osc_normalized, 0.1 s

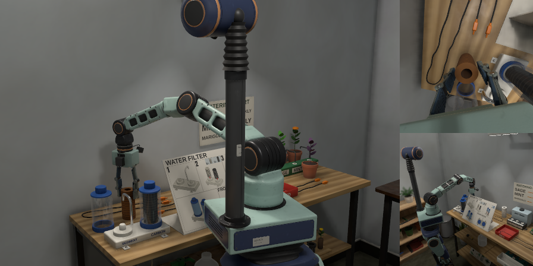R 614 324 111, 0 -1 -100, -68 -74 1, 63. Base. Camera -1157 584 777, 93 -30 -23, -31 -95 -1

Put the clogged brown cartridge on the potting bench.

[0.000, 0.000, 0.000, 0.000, 0.000, 0.000, -0.16, 0.000, 0.000, 0.000]
